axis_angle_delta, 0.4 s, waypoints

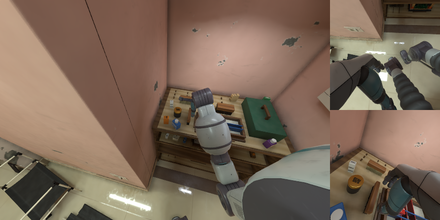R 589 -398 884, 1 -1 -100, 75 -67 2, 64, tips 21 16 153, 34 100 155, 9 100 154. L 74 144 674, -78 -4 -63, -63 -3 78, 119, tips 21 14 152, 30 -130 154, 6 -130 154. Base. Camera 169 -28 1477, 62 -24 -75, -36 -93 0

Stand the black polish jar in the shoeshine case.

right position: 8.2 7.8 -1.7; rotation: 0.08 0.09 -0.99 8.3; gripper: 6.8; thumb: 0.0 -0.2 0.0; index: 0.0 0.2 0.0; middle: 0.0 0.2 0.0
left position: 0.0 0.0 0.0; middle: 0.0 0.0 0.0
base: 0.0 0.0 0.0
